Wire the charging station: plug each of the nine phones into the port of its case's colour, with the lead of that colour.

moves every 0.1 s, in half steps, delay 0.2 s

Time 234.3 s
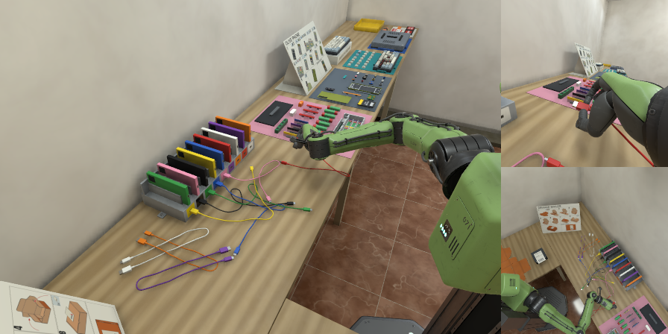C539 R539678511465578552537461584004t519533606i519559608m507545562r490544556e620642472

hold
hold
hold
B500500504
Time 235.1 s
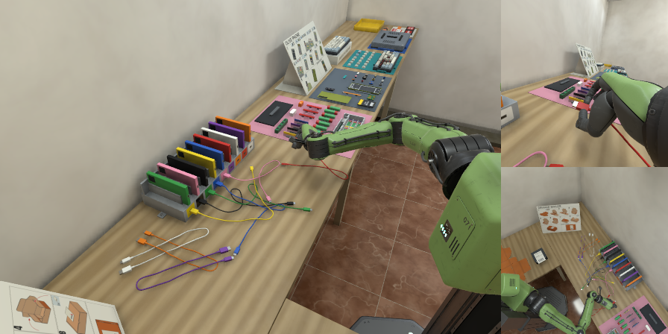C539 R534678509463578550534461586004t519533606i519559608m507545562r490544556e614642472

R499498499500498500500 B500500548
B500500531
R503500500500500500500
hold
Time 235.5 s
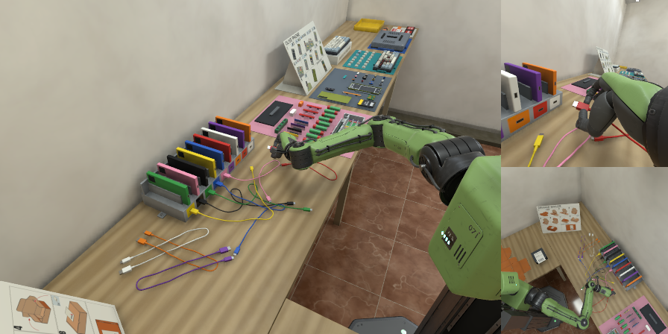C539 R512678494456578545521461590004t519533606i519559608m507545562r490544556e598642469

R501500502
hold
hold
hold
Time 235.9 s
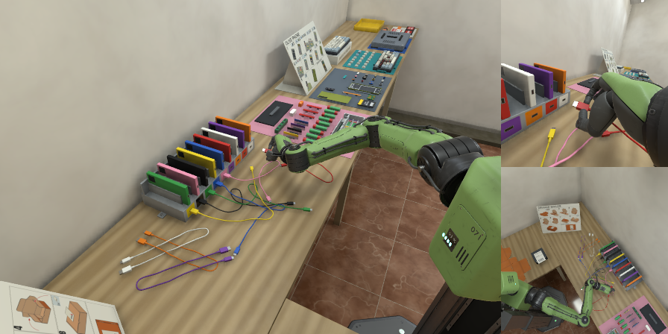C539 R511678493456578544520461590004t519533606i519559608m507545562r490544556e598642469

hold
R494508505494506502500
R488516510488514508500
R483526517481522511500
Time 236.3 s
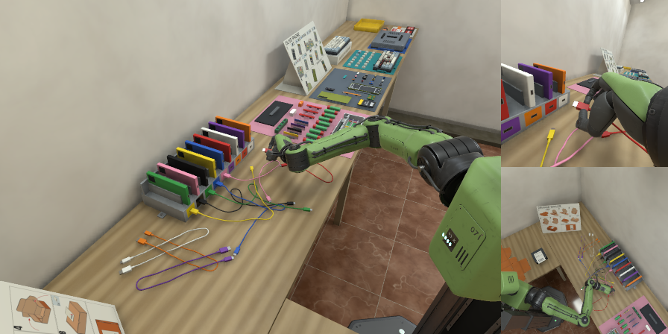C539 R511678494456578544522462590004t519533606i519559608m507545562r490544556e598644469

R478532521478526511500
R477534522477528507500
R480532520478526505500
R483526514483520504500m500500501
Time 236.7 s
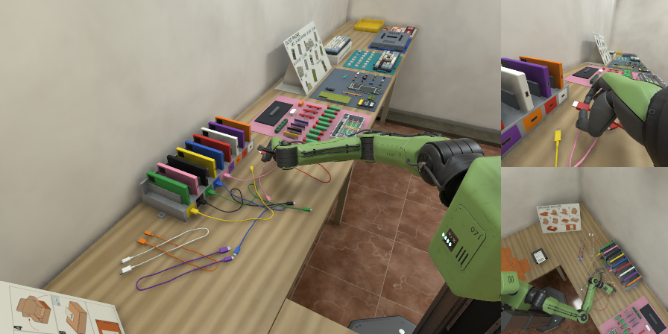C539 R507684498458582539540478589004t519533606i519559608m507545562r490544556e591655462

R486520512486516502500
R492510506
hold
hold
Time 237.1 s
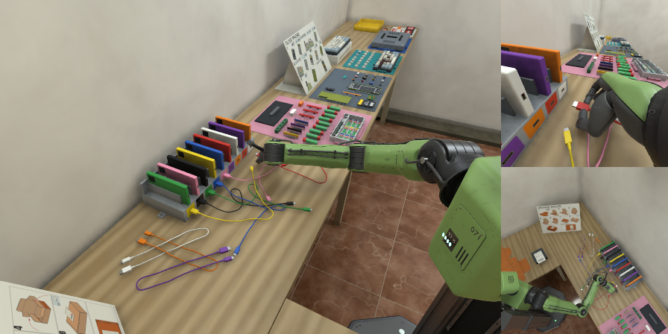C539 R504689500461585535550488586004t519533606i519559608m507545563r490544556e583660457

hold
hold
hold
R488502508495500497500
R475506516491498492500
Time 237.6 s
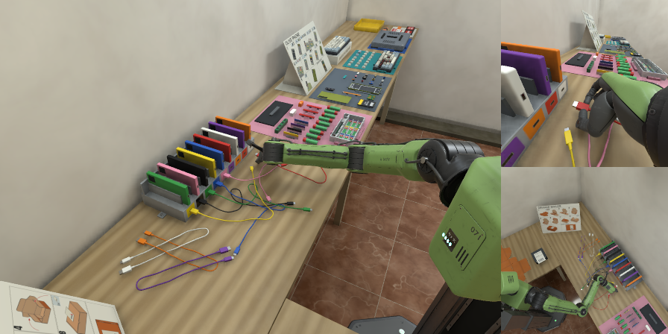C539 R504689500461585535550487586004t519533606i519559608m507545563r490544556e584660457

R466508519487496490500
R465508517488494492500
R469504513492494497500
R476502512494494500500
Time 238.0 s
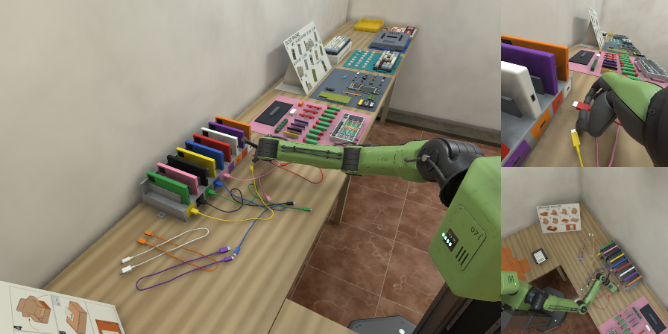C539 R498691503465590527547492588004t519533606i519559608m507545563r490544556e575660454

R484500509
R488500508498498501500
R492498506
R494498505500498503500
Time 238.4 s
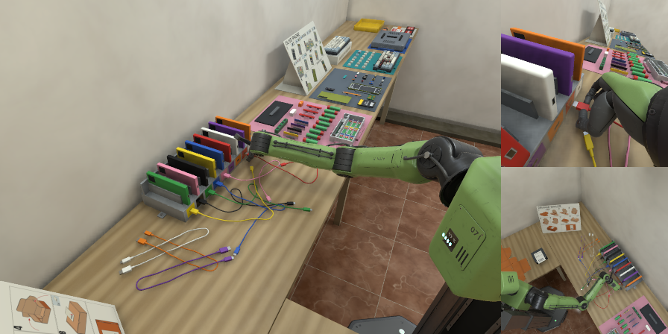C539 R494691505465591524545494589004t519533606i519559608m507545563r490544556e571659452

R495500504
R496500501
R496500501t501510495i501490494
R495498504t502512494i502488493
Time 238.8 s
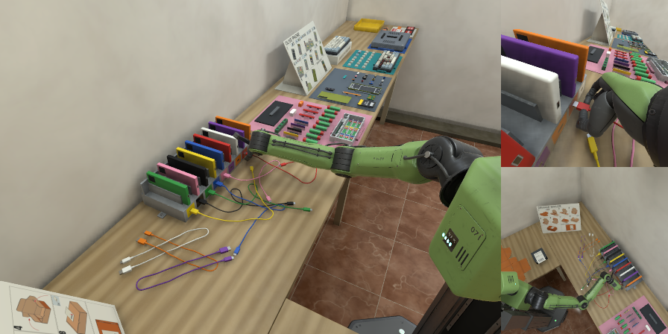C539 R493691506464590523544495590004t519533606i519559608m507545563r490544556e571659452

Rt502514493i503487492
R497498503t502516492i503485491
Rt503517491i499483489
Rt505518490i497483488
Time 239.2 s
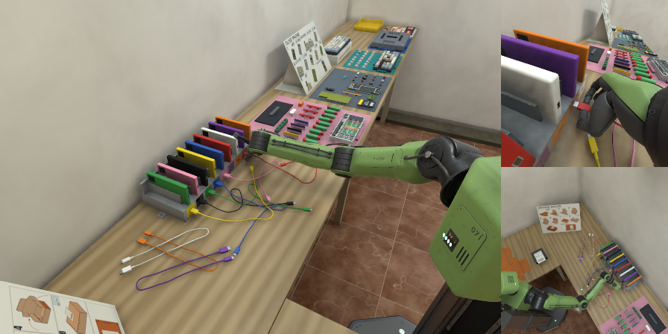C539 R493691506463590523544495590003t516533606i525558608m507545563r490544556e571658452

Rt504514493i501486491
Rt503511495i501489494m500500499
Rt502510496i502490495
hold
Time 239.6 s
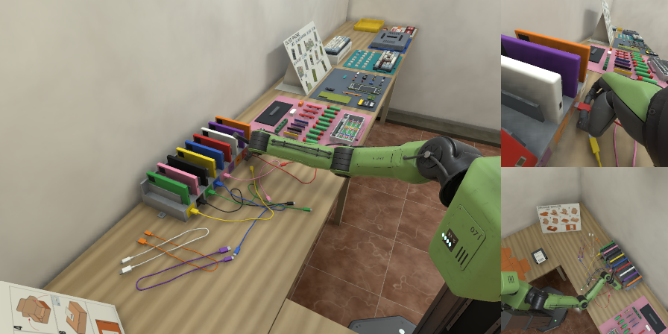C539 R492691506463590523544495590004t519533606i518559608m507545563r490544556e570658452

Rt502512494i503488493
R497500500t502515492i503486491m500500501
R496500501497502500500t502517491i502483489
R494500500t503519489i502481487
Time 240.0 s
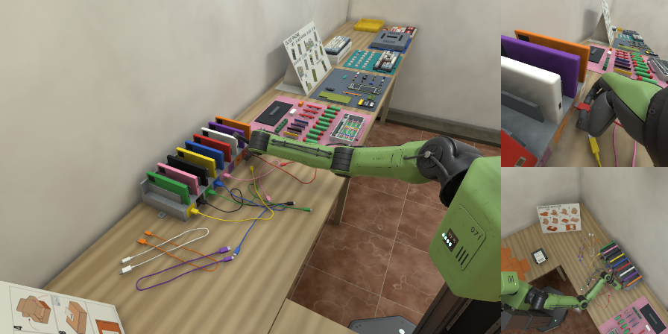C539 R493691506463590523544495590004t519533606i521559608m507545562r490544556e570658452

R494500502498500501500t504522487i504480485
R494500502t504524485i505478484
R494500502
hold
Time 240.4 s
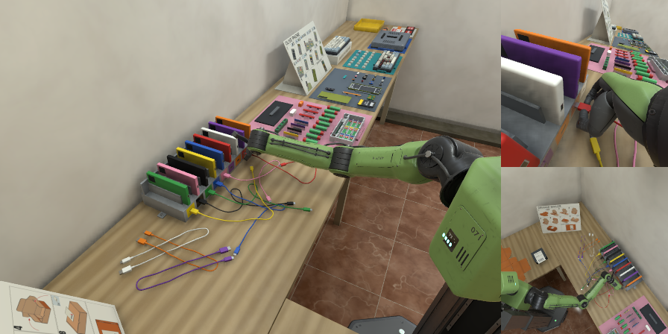C539 R492691506463590522545496589004t518533606i518559608m507545563r490544556e569658452

R494500502
hold
hold
R491500505498500501500
R490502506
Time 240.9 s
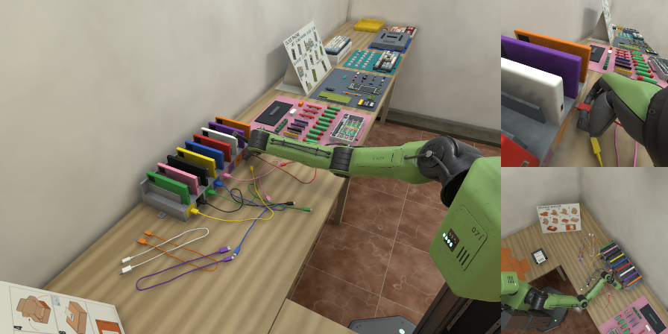C539 R492691506463590522544497589004t518533606i518559608m507545563r490544556e569658452

R490500506
R491500505498500501500
hold
hold
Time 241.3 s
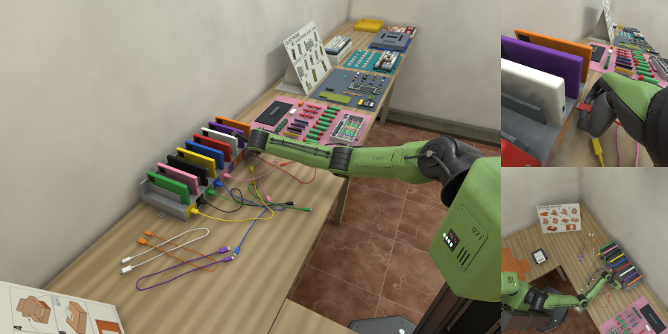C539 R491691507463590521545497589004t517533606i518559608m507545563r490544556e568658451

hold
R488500505
R487500506500500503500
R485500507498500504500
R485498507
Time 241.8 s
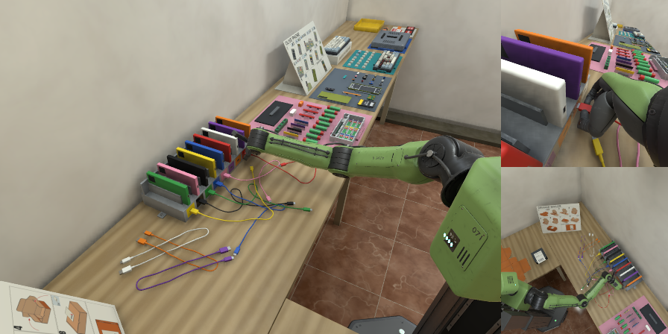C539 R491691507462590521545498589004t516533606i518559608m507545563r490544556e568658451

R485498507498498501500
R484498509498496501500
R482498507t505524485i505478485
R482496510
